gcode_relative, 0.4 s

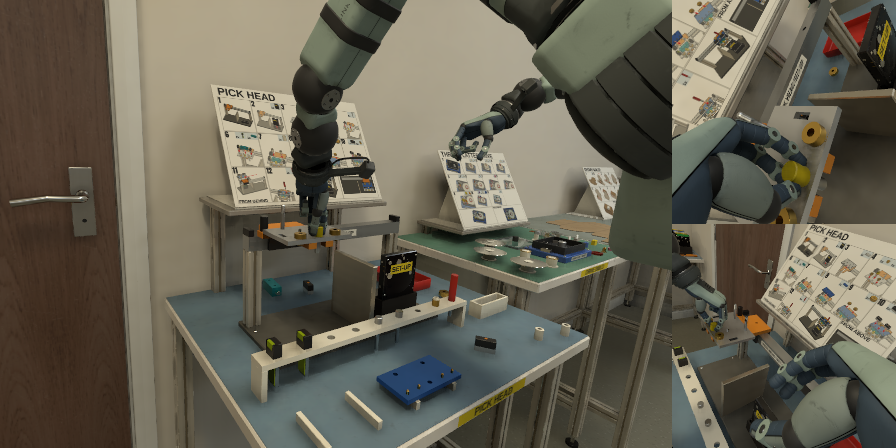R 478 -150 392, -28 50 -82, 87 50 1, 29, tips 12 18 105, 20 60 105, 5 61 105, -8 34 55. L 546 187 241, 1 -2 -100, -87 50 -2, 0, tips 8 -35 101, 25 -50 104, 4 -42 102, -9 -36 47. Base. Camera -27 565 401, 79 -58 -21, -58 -81 5

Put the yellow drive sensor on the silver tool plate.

T1 G91 G1 X1.6 Y1.0 Z-0.6 A0.0 B0.0 C0.0 S29.5
T2 G91 G1 X2.0 Y-4.3 Z13.5 A-0.9 B-1.3 C-0.2 S0.0
